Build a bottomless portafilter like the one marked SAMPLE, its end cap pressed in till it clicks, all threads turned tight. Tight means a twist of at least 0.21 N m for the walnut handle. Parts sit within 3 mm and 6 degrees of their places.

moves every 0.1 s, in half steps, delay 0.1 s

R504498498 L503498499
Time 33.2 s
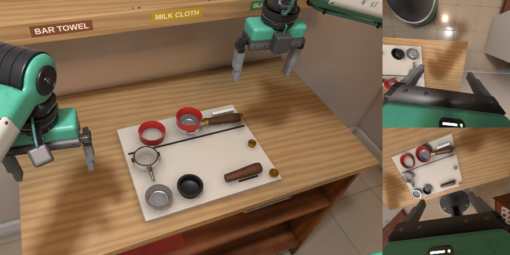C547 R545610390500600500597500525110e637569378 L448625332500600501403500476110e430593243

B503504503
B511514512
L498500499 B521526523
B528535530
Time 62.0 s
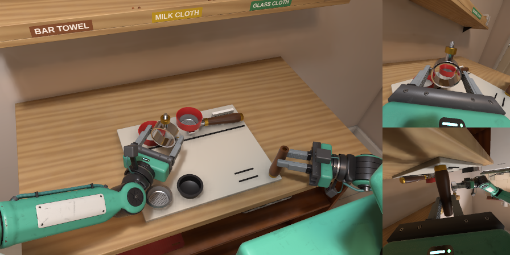C547 R570668380404515526474502403025e708640337 L494661392535500594594500465081e410617290

R497476497483500498500
R490448496471500506500
R480432495458500513500
R472432499447500520500
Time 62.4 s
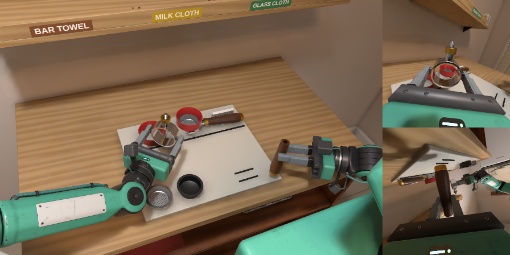C547 R567659380404516522475480405025e708633343 L495660392535500594594500465081e410617290

R467442500446500518500
R466454502448500515500
R463458502450498514500
R456458501446498515500e468514547
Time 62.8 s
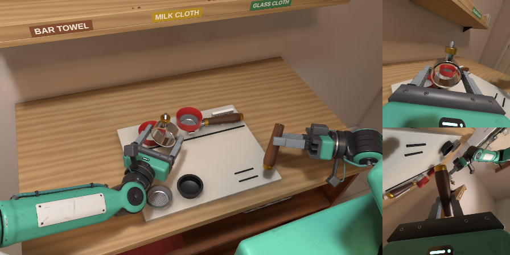C547 R559648381402512515481441422025e704630353 L495660392535500594594500465081e410617290

R442454504433498518500e456548546
R431452505420496520500e439576547
R425454505417494517500e426584549
R425458505417492514500e417582547
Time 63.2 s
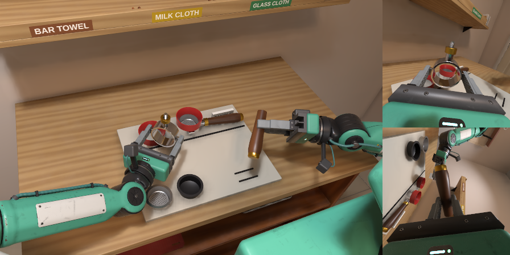C547 R545639382400506507492406467025e691644363 L495660392535500594594500465081e410617290

R424458507416490513500
R424464507417490511500
R421466507417490508500
R421468507418488507500
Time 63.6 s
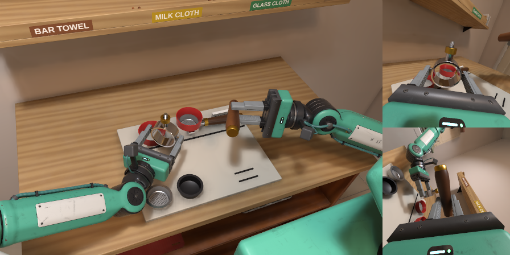C547 R527631384400498497501405531025e670658373 L495660392535500594594500465081e410617290

R421472507418486504500
R421476507417484503500
R421478507416482500500
R423484508418482498500
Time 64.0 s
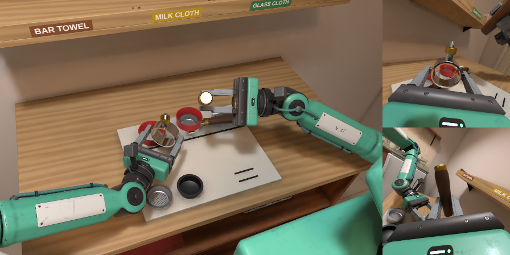C547 R509626387401491487495443582025e649665380 L494660392535500594594500465081e410617290

R427494507422482497500
R438506506433482496500
R453516504447486496500
R470518503464490498500
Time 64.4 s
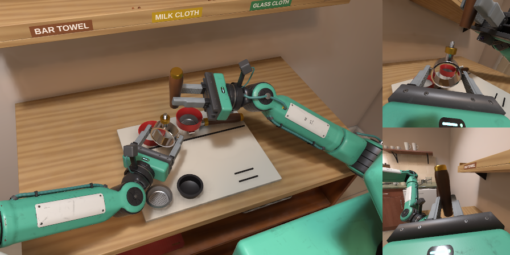C547 R494627388403486480481491598025e632669381 L494661392535500594594500465081e410617290

R487514499482496500500 L503496497500500500500
R497510497
R501504499500500500500
hold
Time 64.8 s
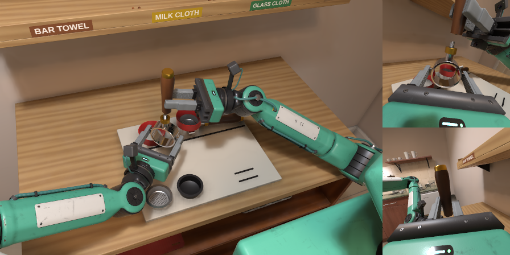C547 R492630388403485479479500598025e630671380 L494660391535500594594500465081e409617290

hold
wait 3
R504496498
hold
hold
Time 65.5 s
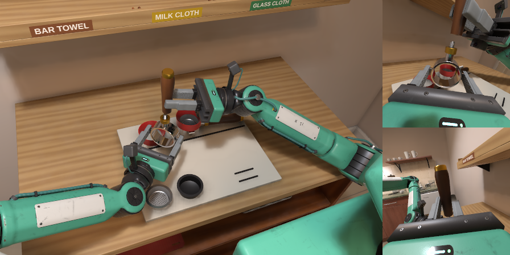C547 R492630389403485479479500598025e630671380 L494660391535500594594500465081e409617290

hold
R501498499
R501500499499500501500
R500504500
R500506500499500501500
R500506500497500503500
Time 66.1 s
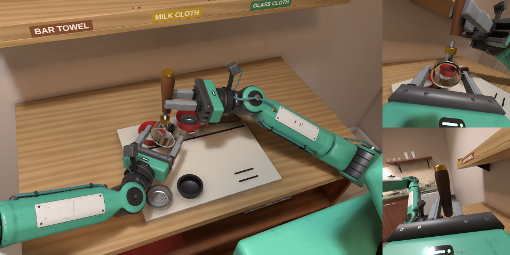C547 R492631389403484479479500598025e630673379 L494660391535500594594500465081e409617290

R500508500
R500506497
R500508497
R501510499
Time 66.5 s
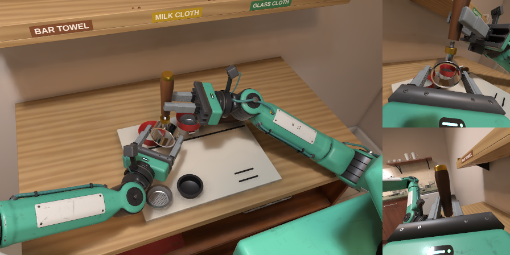C547 R492633389404483479479501598025e629675377 L494660391535500594594500465081e409617290

R503508500
R503506497
R503504497
R503504497
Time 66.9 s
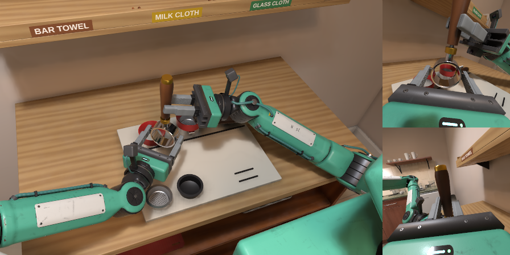C547 R492635389404483480479501598025e629676375 L494661391536500593593500464081e409617290

R501496499 L501496499
R501496499
hold
hold
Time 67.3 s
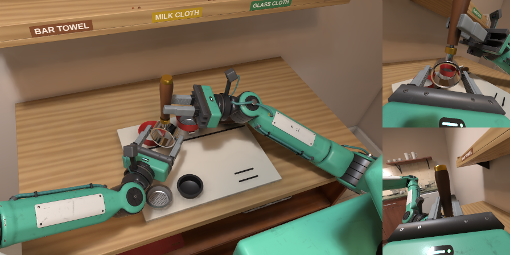C547 R491635389404483480479501598025e629676376 L494661391535500594594500465081e409617290

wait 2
R501498499501500501540
R501498499501500501540
R503498497500500500529
hold
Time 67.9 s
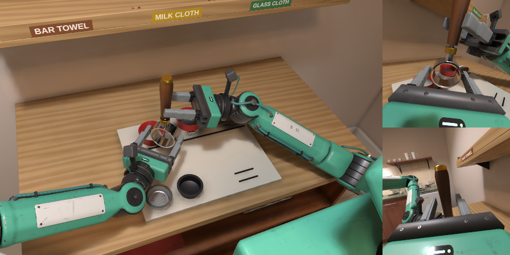C547 R491635389404482479479501598065e628676375 L494661391535500594594500465081e409617290

R501496499500500497500
R501494499502498489500
R501490499506498478500e518436551
R503484497509496463500e521394575
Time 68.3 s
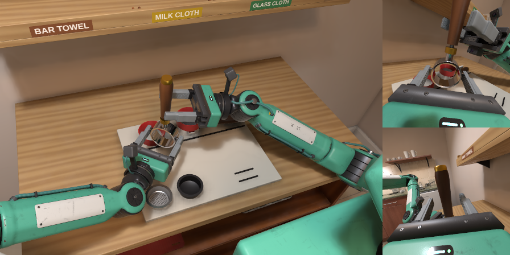C547 R491634389403491478478501598066e631668382 L494661391535500594594500465081e409617290

R503478497516492447500e510358587
R504476498521480435500
R506478500526466429500
R506478497535448432500 L501498499
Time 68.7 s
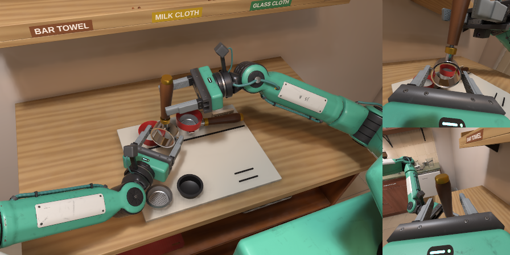C547 R491630389410532469467499594066e627637399 L494661391535500594594500465081e409617290

R508478494541432437500
R511480494547422445500
R510486495551418452500
R508490497559418462500
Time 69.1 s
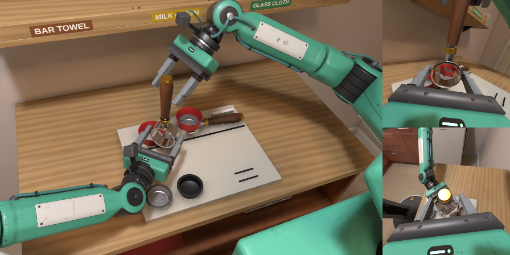C547 R493627389457577453423496564066e601610402 L494661391535500594594500465081e409617290

R508490500564416471500
R507494501560416484500
R504496501554410494500e455440478
R504498501540406501500e482440484
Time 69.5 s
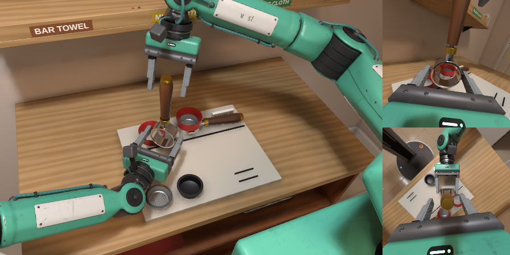C547 R494625389496598481400496502066e586592397 L494661391535500594594500465081e410617290

R503496500526402504500
R503496500513400506500e500488497
R503500500503398506500
R503500500502398504500
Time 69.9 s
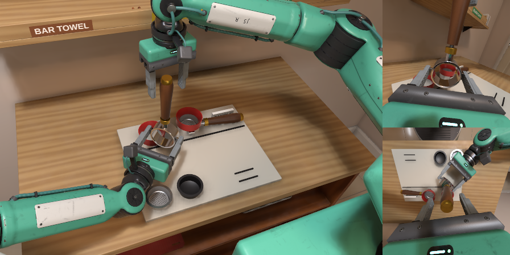C547 R494625390500600498426498432066e586587396 L494661391535500594594500465081e410617290

R501498499500396503500
R503498497500396503500
R503498497500398503500e497506500
R504498498500398503500e504488498
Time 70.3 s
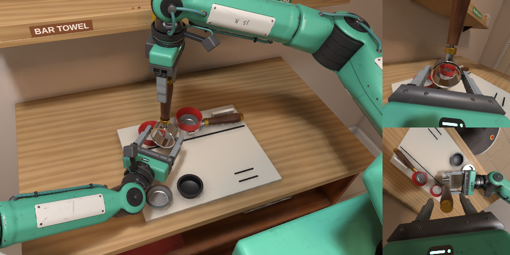C547 R494625390499600498507498400066e585589396 L494661391535500594594500465081e409617290

R503498500500400503500
R503498500500410503500
R503498497500422503500
R503498497501444501500
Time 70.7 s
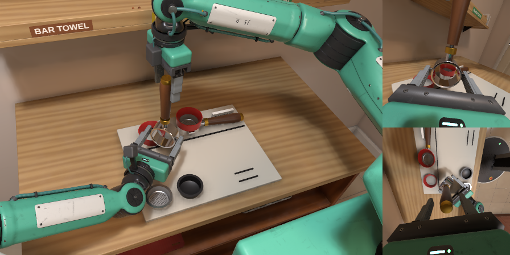C547 R494625390499600498564499423066e586589396 L494661391535500594594500465081e409617290

R504498498501466501500
R501498499500484500500
R503498500500496500500
hold
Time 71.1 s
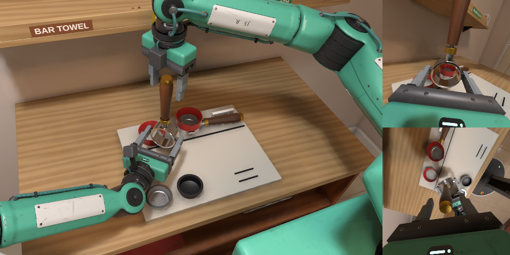C547 R493625390499600498580499440066e585589396 L494661391535500594594500465081e409617290

hold
R503496497
hold
hold
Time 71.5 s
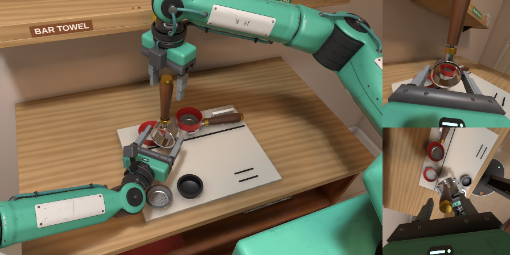C547 R493625390499600498580500440066e586589396 L494661391535500594594500465081e409617290

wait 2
R504496498500500500460
R504496498500500500460
R504498498499500501460
R503498497499500501461
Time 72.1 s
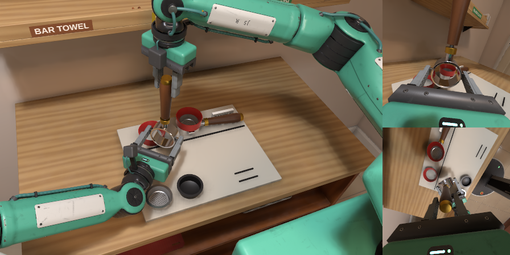C547 R494625390499600498580500440030e586589396 L494661391536500593593500464081e409617290

R503498497500500500500
hold
R504498498500514500500
R504498498500538500500
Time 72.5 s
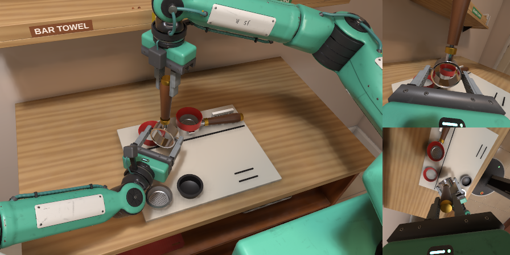C547 R494625389499600498577500436030e586589396 L494661391536500593593500464081e409617290

R504498498499566499500
R504500498499588499500
R503498497500600497500
R503498497500604497500e498484496
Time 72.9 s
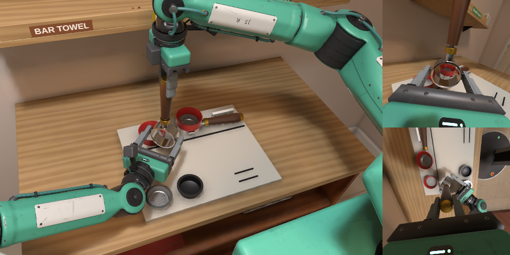C547 R494625390499600498525498403030e586587396 L494661391536500593593500464081e409617290

R504498498500606497500
R504498498500606497500
R503498500500604497500
R503498500500604497500
